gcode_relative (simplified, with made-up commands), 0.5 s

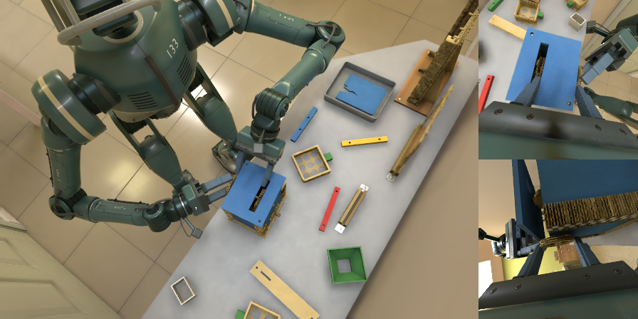R 376 -19 130, 20 97 -12, 8 -14 -99, 61. L 410 40 170, 25 -57 -78, -91 -41 1, 67. Base. Camera 678 -85 1045, -34 14 -93, 62 78 -11

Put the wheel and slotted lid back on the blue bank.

T1 G91 G1 X0.0 Y0.0 Z0.0 A0.0 B0.0 C0.0 S54.4
T2 G91 G1 X2.0 Y0.2 Z1.6 A1.5 B0.8 C-0.1 S66.3
